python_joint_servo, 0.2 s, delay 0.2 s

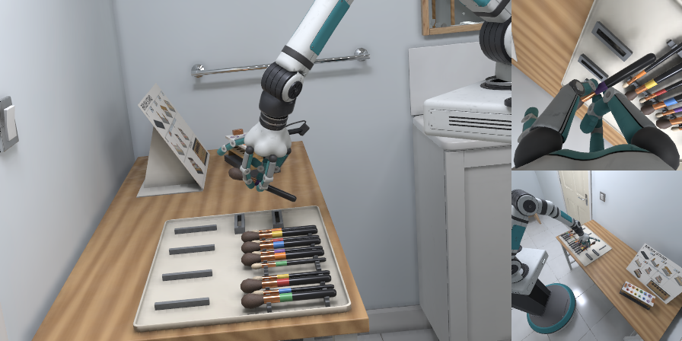R joints -57 37 104 -41 33 -25, 454 443 126, 42 -2 -91, -40 89 -20, 17, tips 0 -10 149, -20 7 94, 10 17 149, -11 16 150, -110 -36 130. Torso joints 722. Base. Camera -679 1520 571, 70 -66 -26, -70 -71 -10
arm.servo_j([-0.995, 0.653, 1.807, -0.724, 0.575, -0.441])
arm.gripper.move(0.017)
arm.move_thumb(0.000, -0.010, 0.149)
arm.move_index(-0.020, 0.007, 0.094)
arm.move_middle(0.010, 0.017, 0.149)
arm.move_ring(-0.011, 0.016, 0.150)
arm.move_little(-0.110, -0.036, 0.130)
torso.move(0.722)
base.move(0.000, 0.000, 0.000)

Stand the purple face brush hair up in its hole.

arm.servo_j([-0.842, 0.611, 1.873, -1.047, 0.526, -0.153])
arm.gripper.move(0.002)
arm.move_thumb(0.000, -0.003, 0.145)
arm.move_index(-0.020, 0.007, 0.093)
arm.move_middle(0.009, 0.012, 0.147)
arm.move_ring(-0.010, 0.011, 0.148)
arm.move_little(-0.111, -0.037, 0.129)
